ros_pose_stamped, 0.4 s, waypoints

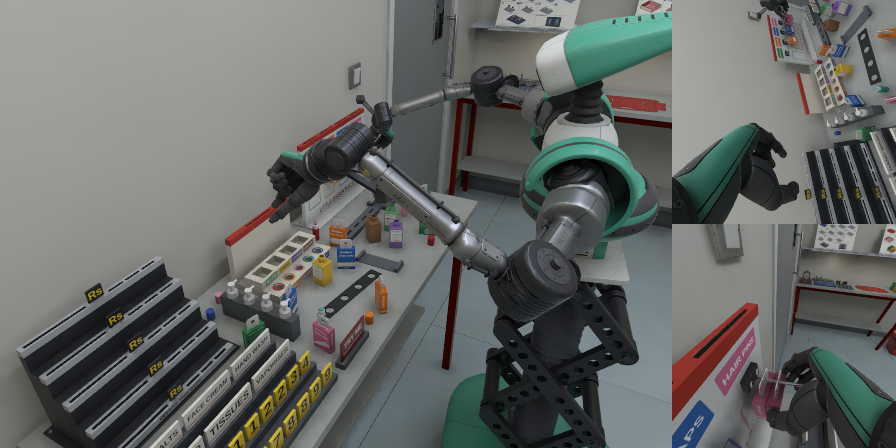R 640 -496 1002, 51 -14 -85, -27 -96 0, 48, tips 15 15 125, 21 80 126, 4 76 125, -12 71 122, -28 73 109. L 536 453 1250, 64 27 -72, -38 92 1, 24, tips 15 -20 124, 15 -74 126, 6 -43 74, -10 -40 66, -22 -39 59. Base. Camera 162 1148 1675, 30 -81 -51, -94 -34 -3
right_pose: {position: {x: 0.6398, y: -0.4959, z: 1.0016}, orientation: {x: 0.953, y: -0.132, z: 0.271, w: 0.038}}
right_gripper: {position: 0.0480}
right_thumb: {thumb_x: 0.0152, thumb_y: 0.0150, thumb_z: 0.1245}
right_index: {index_x: 0.0212, index_y: 0.0799, index_z: 0.1258}
right_middle: {middle_x: 0.0036, middle_y: 0.0761, middle_z: 0.1251}
right_ring: {ring_x: -0.0123, ring_y: 0.0712, ring_z: 0.1215}
right_little: {little_x: -0.0277, little_y: 0.0728, little_z: 0.1093}
left_pose: {position: {x: 0.5359, y: 0.4526, z: 1.2496}, orientation: {x: -0.179, y: 0.910, z: 0.075, w: 0.367}}
left_gripper: {position: 0.0237}
left_thumb: {thumb_x: 0.0145, thumb_y: -0.0200, thumb_z: 0.1241}
left_index: {index_x: 0.0149, index_y: -0.0741, index_z: 0.1257}
left_middle: {middle_x: 0.0063, middle_y: -0.0434, middle_z: 0.0738}
left_ring: {ring_x: -0.0098, ring_y: -0.0402, ring_z: 0.0661}
left_little: {little_x: -0.0215, little_y: -0.0387, little_z: 0.0593}
base: {forward: 0.0000, left: 0.0000, turn_left: 0.000}

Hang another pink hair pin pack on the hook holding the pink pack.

right_pose: {position: {x: 0.6354, y: -0.4948, z: 1.0080}, orientation: {x: 0.953, y: -0.132, z: 0.271, w: 0.038}}
right_gripper: {position: 0.0675}
right_thumb: {thumb_x: 0.0152, thumb_y: 0.0033, thumb_z: 0.1246}
right_index: {index_x: 0.0212, index_y: 0.0909, index_z: 0.1259}
right_middle: {middle_x: 0.0036, middle_y: 0.0891, middle_z: 0.1251}
right_ring: {ring_x: -0.0124, ring_y: 0.0887, ring_z: 0.1215}
right_little: {little_x: -0.0278, little_y: 0.0903, little_z: 0.1083}
left_pose: {position: {x: 0.5361, y: 0.4524, z: 1.2496}, orientation: {x: -0.179, y: 0.910, z: 0.075, w: 0.366}}
left_gripper: {position: 0.0240}
left_thumb: {thumb_x: 0.0147, thumb_y: -0.0199, thumb_z: 0.1242}
left_index: {index_x: 0.0153, index_y: -0.0738, index_z: 0.1250}
left_middle: {middle_x: 0.0063, middle_y: -0.0441, middle_z: 0.0735}
left_ring: {ring_x: -0.0099, ring_y: -0.0405, ring_z: 0.0655}
left_little: {little_x: -0.0213, little_y: -0.0386, little_z: 0.0593}
base: {forward: 0.0001, left: 0.0001, turn_left: 0.000}
